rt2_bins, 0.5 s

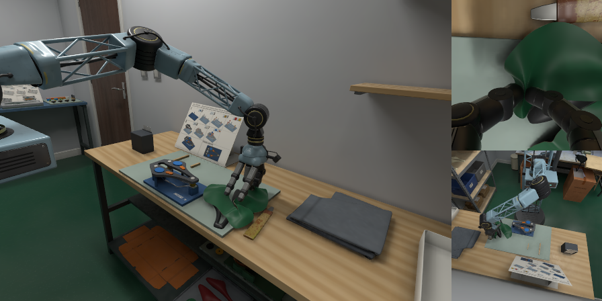R 710 -393 61, 1 -4 -100, -99 13 -1, 0, tips 0 -16 176, 30 124 158, 0 7 176, -30 125 157. Base. Camera -36 -726 514, 79 50 -36, 55 -84 4

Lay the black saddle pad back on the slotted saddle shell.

0 126 130 134 119 124 130 255 128 128 128 128 128 128 128 128 128 128 128 128 128 128 128
